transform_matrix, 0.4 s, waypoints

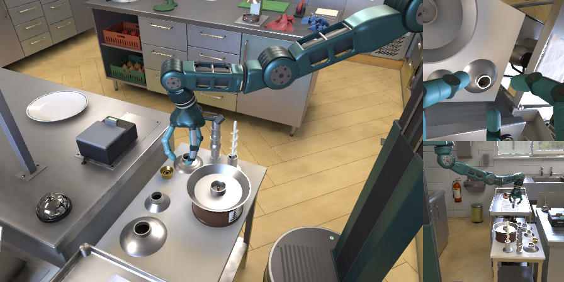R 619 135 289, 5 43 -90, 50 77 39, 53, tips 0 -41 152, 28 16 151, -28 16 151. Base. Camera 503 794 881, 5 -78 -62, -100 -7 2
matrix: -0.862 0.505 0.045 0.619 0.473 0.771 0.426 0.135 0.180 0.389 -0.904 0.289; gripper: 0.053; thumb: 0.000 -0.041 0.152; index: 0.028 0.016 0.151; middle: -0.028 0.016 0.151
base: 0.000 0.000 0.000

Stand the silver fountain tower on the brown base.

matrix: -0.949 0.314 -0.030 0.636 0.304 0.935 0.180 0.003 0.084 0.162 -0.983 0.336; gripper: 0.060; thumb: 0.000 -0.038 0.152; index: 0.033 0.020 0.152; middle: -0.033 0.019 0.152
